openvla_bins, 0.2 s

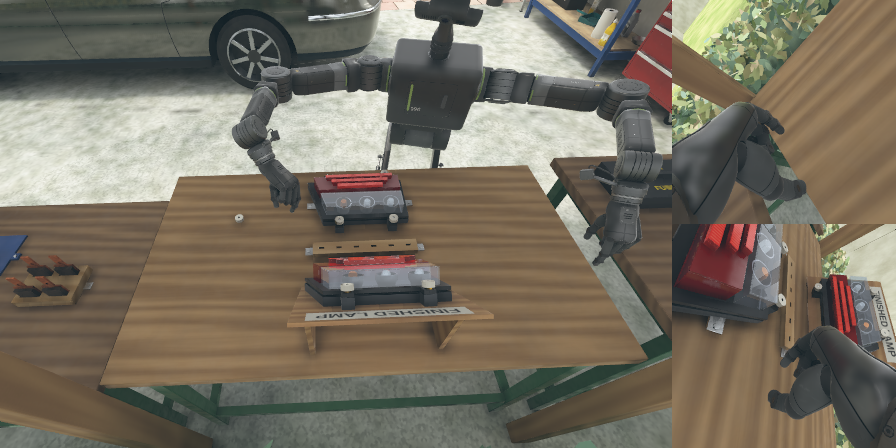R -150 -53 948, -12 85 51, 92 29 -25, 20, tips 15 22 124, 15 72 125, 6 43 74, -10 40 66, -22 39 59. L 676 64 859, 1 63 78, 21 -76 62, 47, tips 15 -5 125, 15 -89 126, 6 -43 74, -10 -40 66, -21 -39 60. Base. Camera 783, -1 -63 -77

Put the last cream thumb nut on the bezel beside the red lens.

86 127 135 134 145 145 54 128 128 128 128 128 128 128 128 128 128 128 128 128 128 128 128 128 128 128 128 128 124 128 128 128 128 128 128 128 128 128 128 128 128 128 128 128 128 128 128
